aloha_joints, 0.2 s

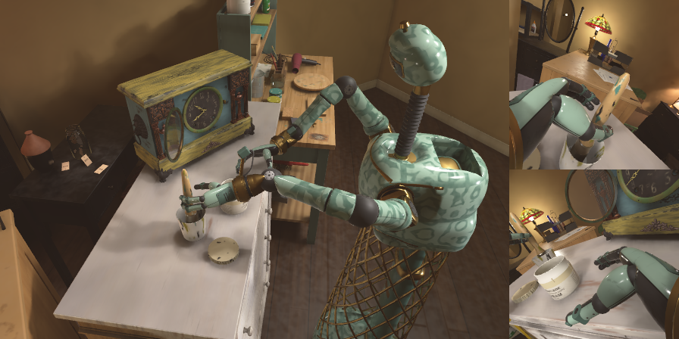R joints 144 2 23 103 -47 30 97, 485 62 48, 8 94 -34, 100 -9 0, 81, tips 13 -10 103, 18 89 104, 4 90 105. L joints 141 40 42 77 63 39 -34, 606 291 151, 86 -37 -35, -39 -92 0, 39, tips 13 -13 105, 18 -64 105, 3 -64 105. Torso joints 837. Camera 351 907 760, 12 -76 -64, -99 -15 0
[2.460, 0.701, 0.730, 1.337, 1.105, 0.679, -0.586, 0.48, 0.013, -0.013, 0.105, 0.018, -0.064, 0.105, 0.003, -0.064, 0.105, 2.517, 0.032, 0.404, 1.790, -0.815, 0.530, 1.691, 1.00, 0.013, -0.010, 0.103, 0.018, 0.089, 0.104, 0.004, 0.090, 0.105, 0.837]

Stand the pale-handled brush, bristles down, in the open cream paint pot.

[2.442, 0.682, 0.735, 1.306, 1.116, 0.670, -0.592, 0.43, 0.013, -0.015, 0.105, 0.018, -0.062, 0.105, 0.003, -0.062, 0.105, 2.516, 0.033, 0.404, 1.789, -0.817, 0.530, 1.691, 1.00, 0.013, -0.010, 0.103, 0.018, 0.089, 0.104, 0.004, 0.090, 0.105, 0.837]
